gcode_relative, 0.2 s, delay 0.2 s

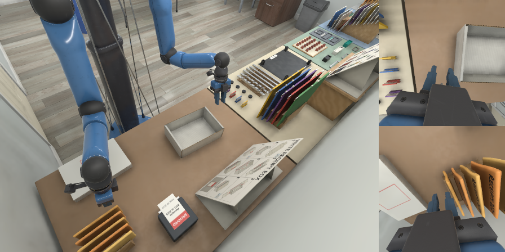R 512 -446 146, 0 -14 -99, 93 -37 6, 19. L 486 262 132, 28 -11 -95, -36 -93 0, 28. Base. Camera 833 -425 914, -36 46 -81, 72 69 7

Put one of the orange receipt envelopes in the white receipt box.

T1 G91 G1 X2.9 Y-11.5 Z0.5 A-0.6 B1.1 C2.5 S18.8
